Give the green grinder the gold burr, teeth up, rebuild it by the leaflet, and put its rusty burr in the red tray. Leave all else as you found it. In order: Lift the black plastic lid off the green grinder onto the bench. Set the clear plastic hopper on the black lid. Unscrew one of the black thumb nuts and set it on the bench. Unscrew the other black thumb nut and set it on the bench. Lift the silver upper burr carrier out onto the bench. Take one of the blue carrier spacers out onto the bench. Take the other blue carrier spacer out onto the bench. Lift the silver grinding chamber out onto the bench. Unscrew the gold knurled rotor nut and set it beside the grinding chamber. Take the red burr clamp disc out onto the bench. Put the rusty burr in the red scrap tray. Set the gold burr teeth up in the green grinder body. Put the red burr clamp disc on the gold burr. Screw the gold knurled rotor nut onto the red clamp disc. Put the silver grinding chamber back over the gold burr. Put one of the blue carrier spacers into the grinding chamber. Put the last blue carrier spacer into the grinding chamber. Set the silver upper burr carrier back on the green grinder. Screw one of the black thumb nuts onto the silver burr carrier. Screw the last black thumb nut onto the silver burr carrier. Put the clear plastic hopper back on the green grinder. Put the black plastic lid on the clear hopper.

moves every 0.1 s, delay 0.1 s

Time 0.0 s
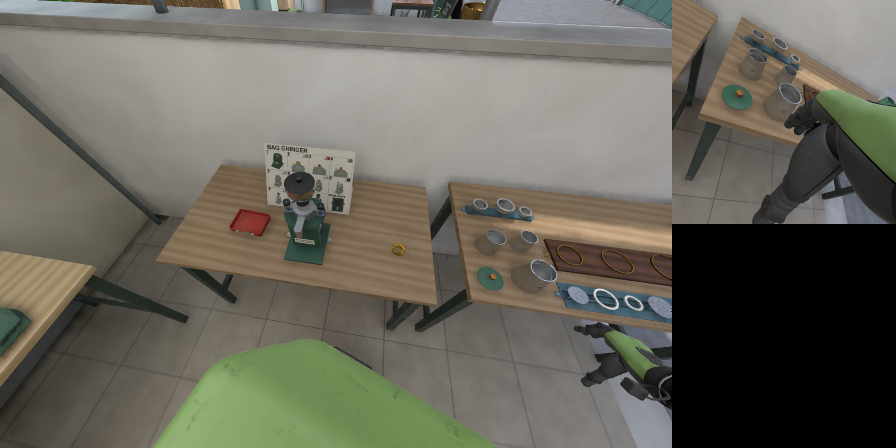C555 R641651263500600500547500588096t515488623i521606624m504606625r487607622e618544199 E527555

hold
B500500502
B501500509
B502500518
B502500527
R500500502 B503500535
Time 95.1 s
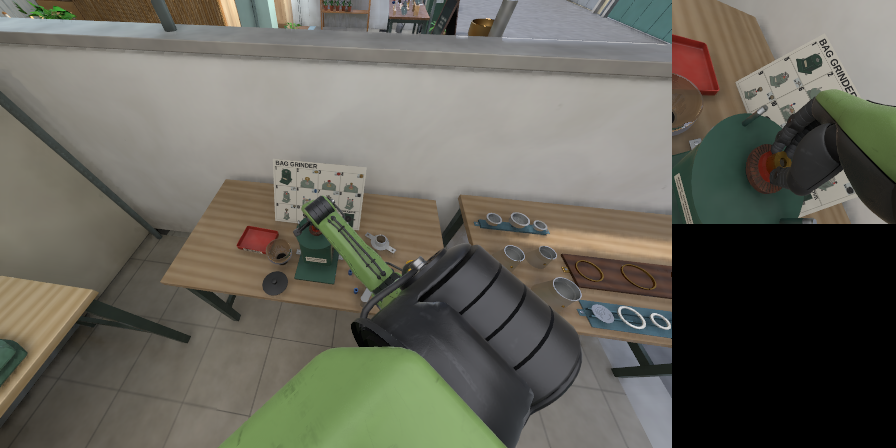C553 R478665375516598509452500588018t514529625i524561626m508564626r490542557e531630296 E460553

R501500500500501500500t501497500i499504500m500503500
R502500501499506503500t501497500i499504500m500504500
R503501501497511506500t501490499i500513499m500510499r500499504
R503501501497513507500t500490500m499509499r500499506
R502500501497513508500t500493500r500499506
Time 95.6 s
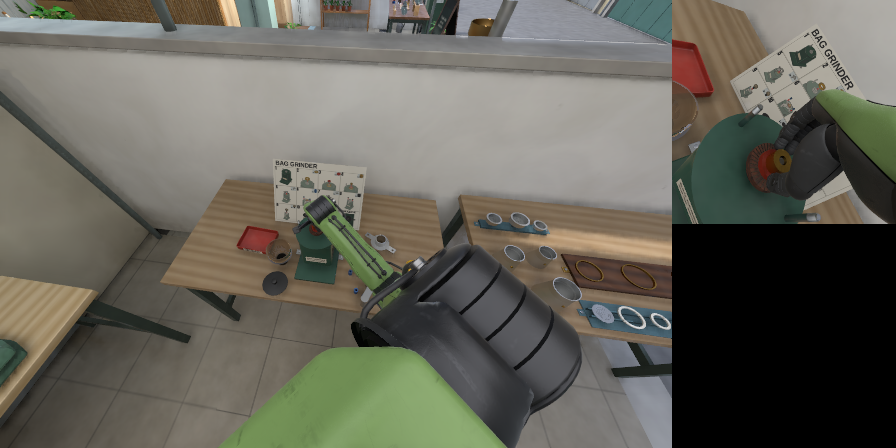C553 R479665375510599504464500593039t515520624i523573625m507574625r490540561e532630296 E460553

R501499501497513508500t500498500i501502500r500500504
R501499501498512508500
R499500506499508505500
R499501512499505502500m500499500r500500501
R505501515500505500500
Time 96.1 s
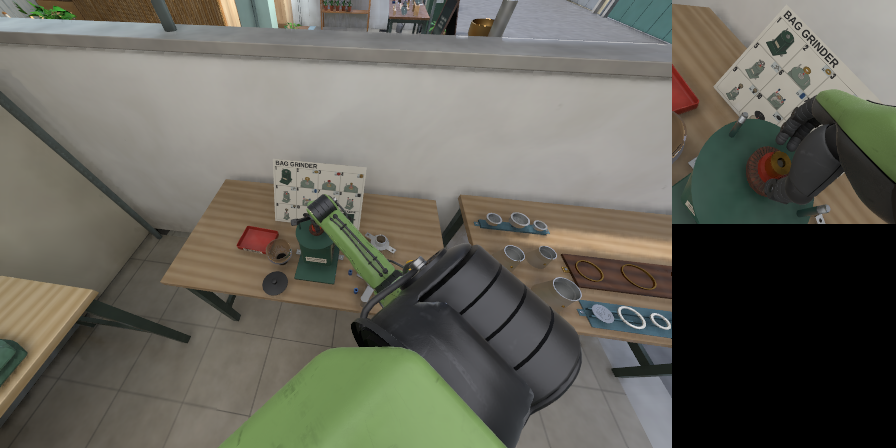C553 R479665377500600500482500598043t515518624i524575625m507576625r490540565e532629298 E460553

R511500515500506500500
R509499517500505500500
R501499519t499507500
R490499516500498500500t500509500
R481500510500495500500t503509500
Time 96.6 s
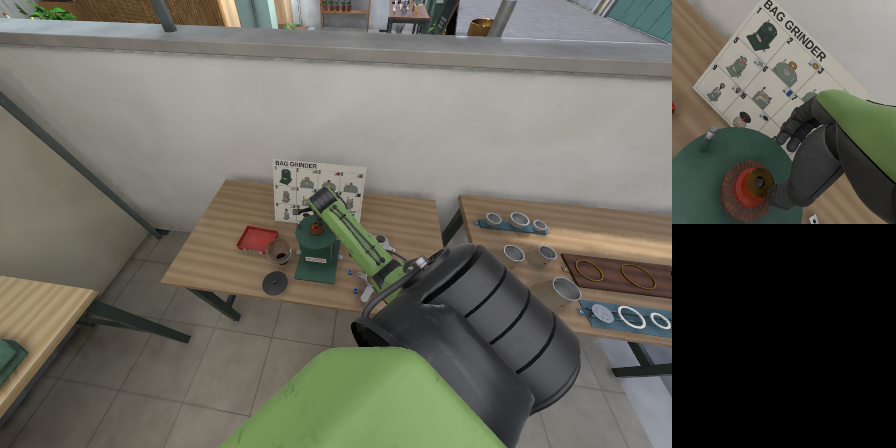C553 R480666385500600500488500599045t510515624i524575625m507575625r490540566e529627304 E460553

R479499499501493500500t506508500
R482499489501493500500t509503500
R492500482500495500500t508498501
R502501480t506494501
R512500485500501500500t502493501
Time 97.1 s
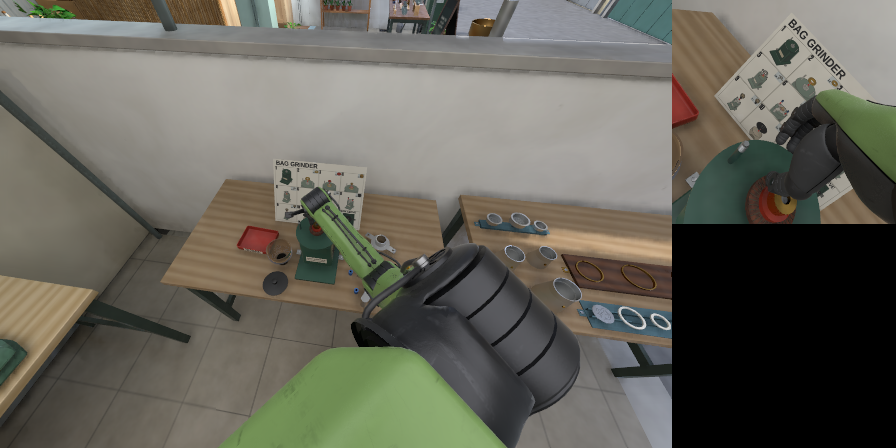C553 R475665381500600500478500598035t520526624i524575625m507575625r490540566e527628301 E460553

R518501492500504500500t498492501
R519500502500507500500t495494500
R517500510500507500500t492496500
R509501517500505500500t491501500
R500500520t493505500
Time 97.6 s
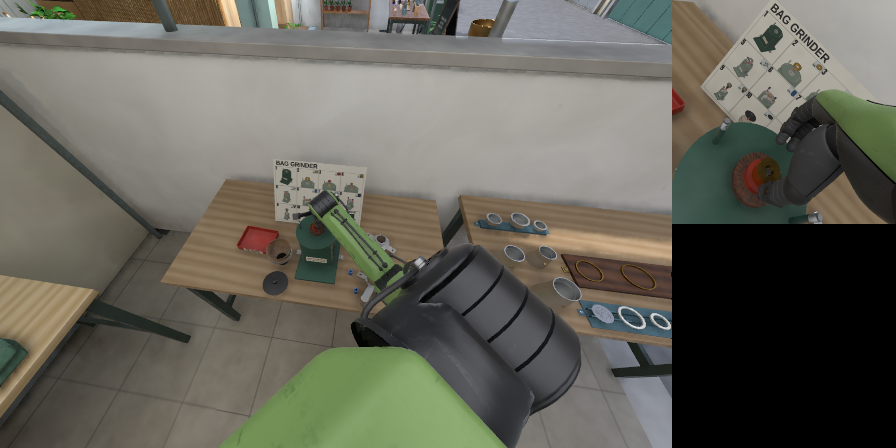C553 R482665382500600500488500599050t516510625i524575625m507575625r490540566e532628302 E460553

R489499516500499500500t496508499
R482499509500496500500t500510499
R479499499500493500500t504509500
R481498491501493500500t510506501
R490499483500495500500t512499501
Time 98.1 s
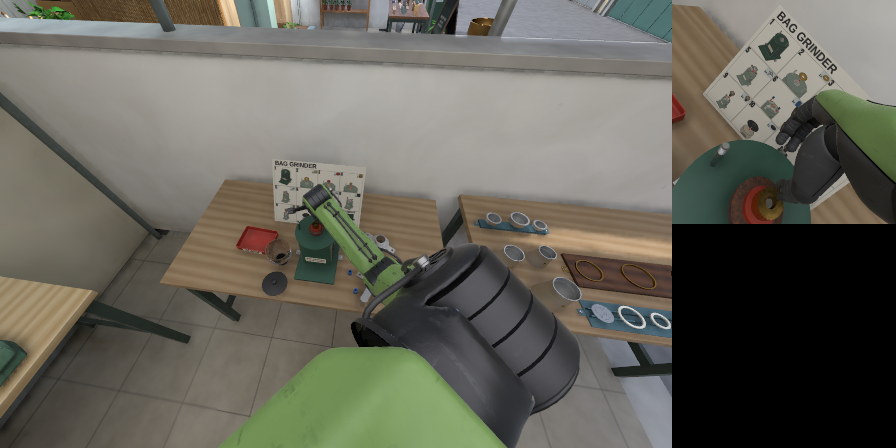C553 R474665384500600500480500598033t508527623i524575625m507575625r490540566e525627303 E460553

R500501479t511493502
R512502484500502500500t506490502
R518501489500504500500t502489502
R514500490t498492500
R507501488500500500500t494495500
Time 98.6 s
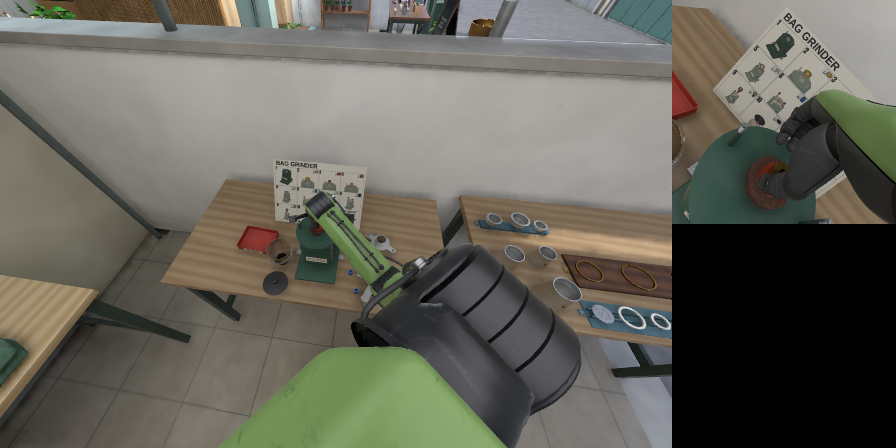C553 R479665377500600500482500598043t521517625i524575625m507575625r490540566e531629298 E460553

R501500491t495499500
Rt496502500
R499500499
hold
Rt500501500
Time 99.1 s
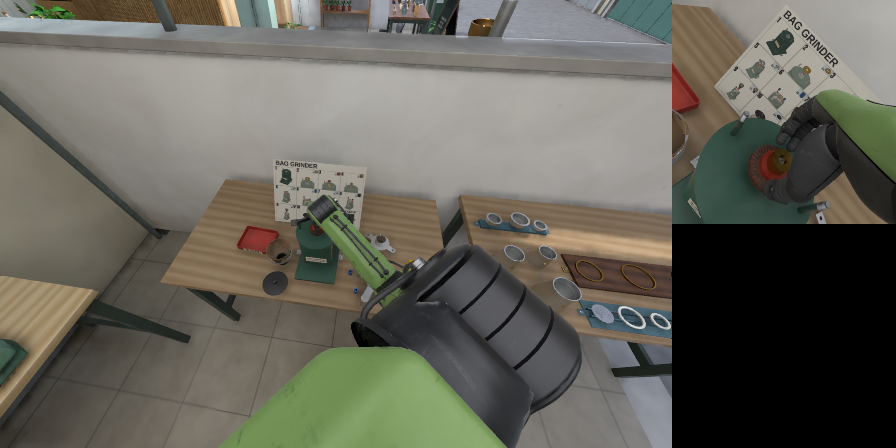C553 R479665375500600500481500598043t515517625i524575625m507575625r490540566e533630296 E460553

hold
R499500503
R497500510500501500500
R501499514500503500500
R509499515500506500500
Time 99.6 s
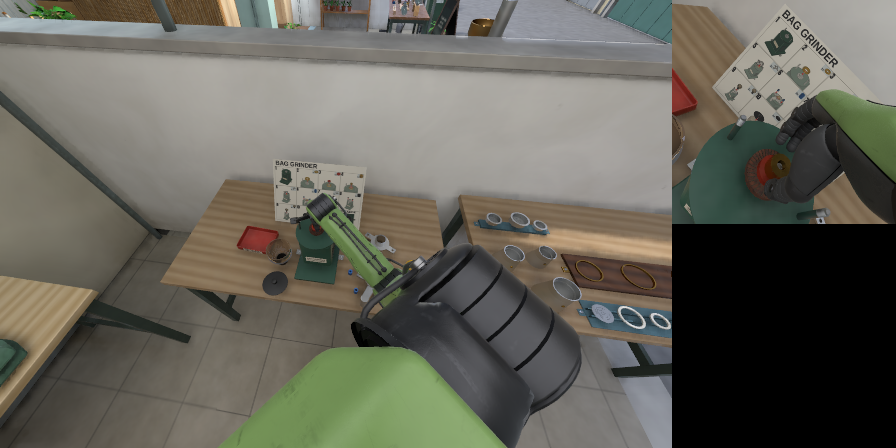C553 R479665378500600500483500599044t516516625i524575625m507575625r490540566e532629299 E460553

R511500516500506500500
R506500519500504500500t498506499
R495499518501500500500t499508499
R485499514501497500500t502510499
R480499505500495500500t505509499
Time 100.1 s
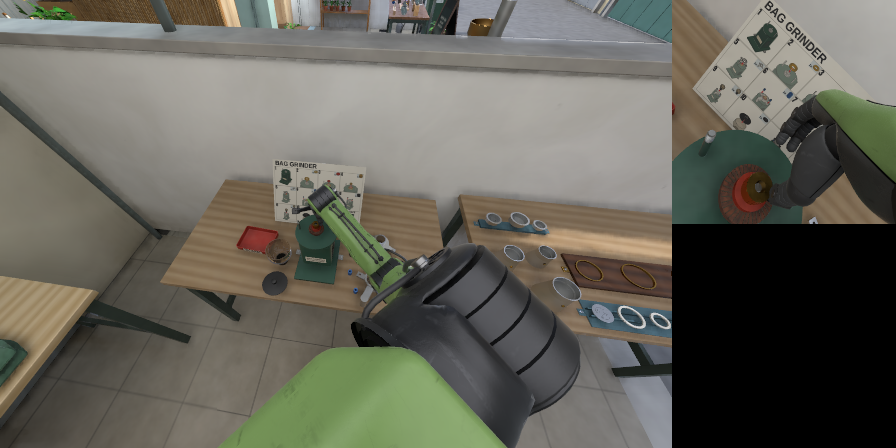C553 R479665386500600500486500599043t508517624i524575625m507575625r490540566e528627304 E460553

R479499494500493500500t508506500
R486500485500494500500t508500501
R497500480500496500500t506496501
R508499483501500500500t501495501
R515500488500503501500t498493501
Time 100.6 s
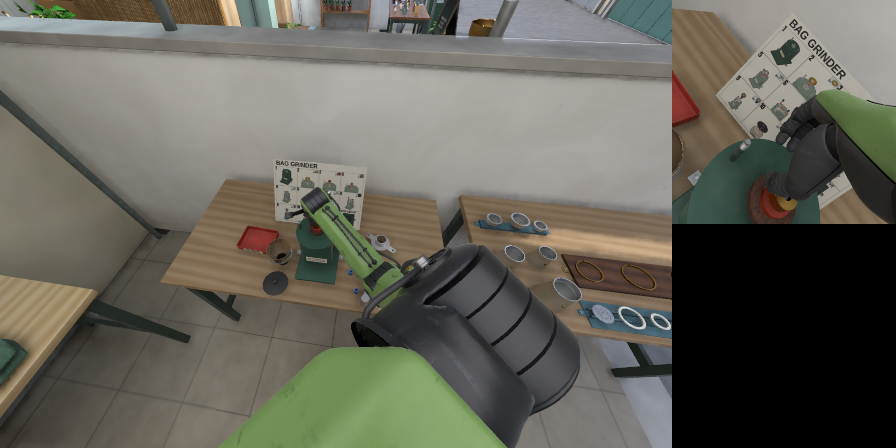C553 R475665380500600500479500598037t520524624i524575625m507575625r490540566e528629300 E460553

R519501497500506500500t495493501
R520502506500507499500t492494500
R514501514500506499500t490499500
R505500519500504500500t492504499
R493500518500501500500t496505500
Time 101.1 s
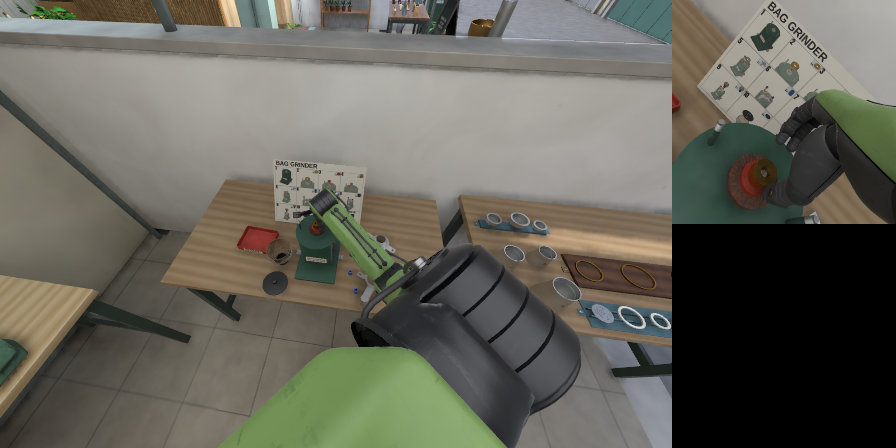C553 R482665383500600500489500599047t512514624i524575625m507575625r490540566e531627302 E460553

R484499512500497500500t500505500
R481499503500494500500t502504500
R481499494501493500500t507503500
R487500486500494500500t510499501
R496501480500497500500t510494501
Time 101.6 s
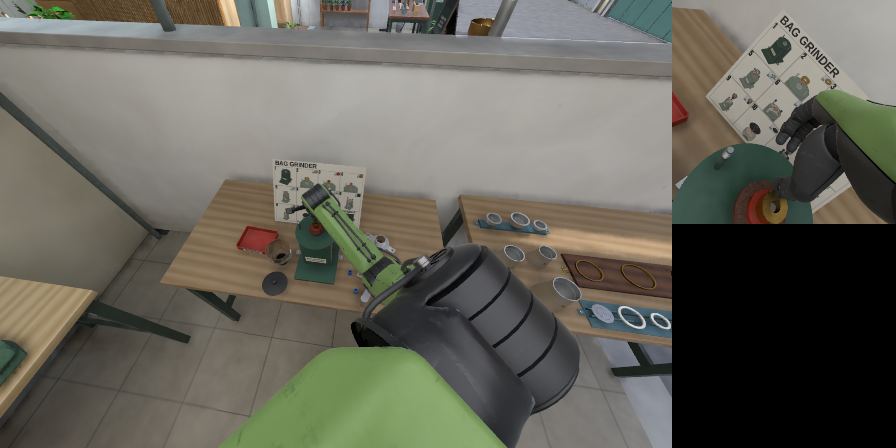C553 R474665384500600500479500598034t511526623i524575625m507575625r490540566e525627303 E460553

R507501480500500500500t507491502
R516501486500503500500t503490501
R521501496500506500500t499492501
R521501506500507500500t496495500
R514501514500507500500t493499500
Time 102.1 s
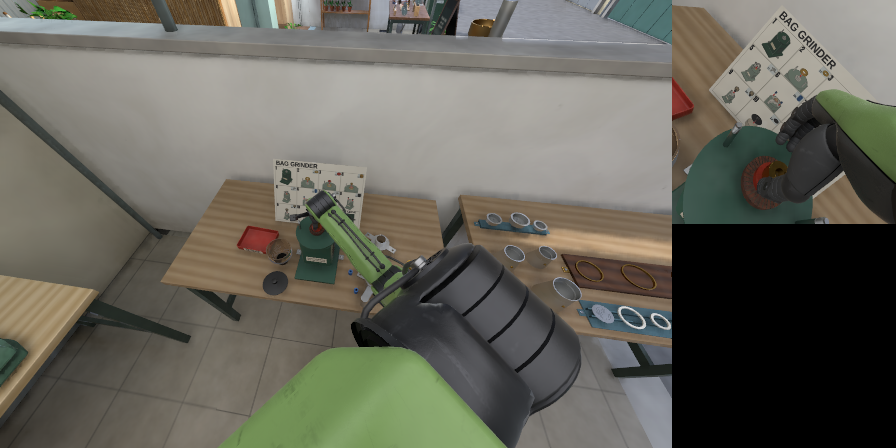C553 R481665380500600500486500599049t522512625i524575625m507575625r490540566e532629300 E460553

R505501519t493503500
R494500518t496506500
R485499512500497500500t500507500
R479499503500494500500t503506500
R479499493500492500500t506504500
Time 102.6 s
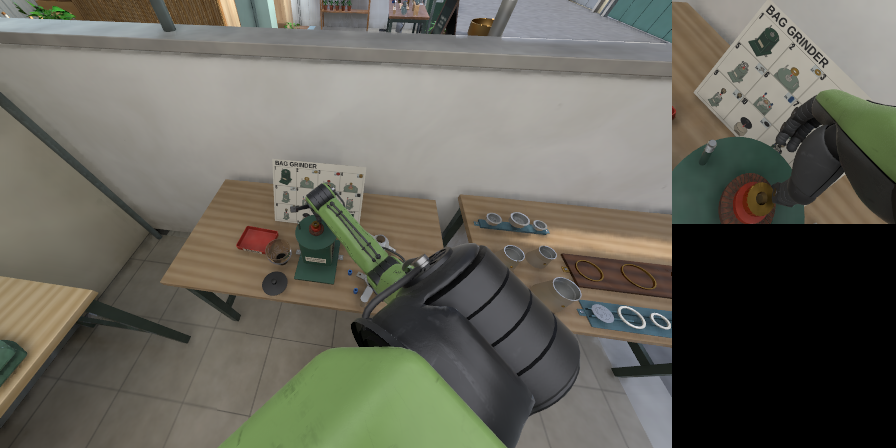C553 R477665386500600500484500599040t509521624i524575625m507575625r490540566e526626304 E460553

R487500485500494500500t507499500
R496501479500496500500
R507500482500499500500t503496500
R516499488500503500500t501496500
R520500497500506500500t499497500
